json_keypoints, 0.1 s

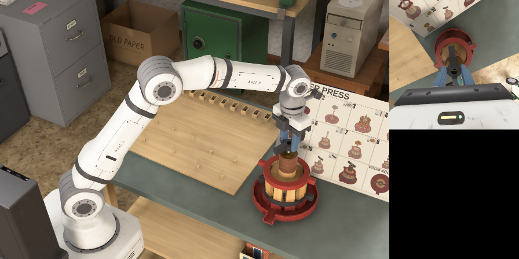R 509 -414 238, 0 0 -100, -38 -92 0, 34. Base. Camera -603 -826 1303, 63 42 -65, 52 -85 -5
{"arm": {"points": [509.4, -413.3, 358.2, 519.4, -388.9, 238.1, 498.9, -438.3, 238.3]}, "base": [0.0, 0.0, 0.000]}

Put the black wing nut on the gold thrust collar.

{"arm": {"points": [509.4, -411.9, 357.3, 526.8, -368.8, 237.1, 491.7, -455.5, 237.4]}, "base": [0.0, -0.1, 0.000]}
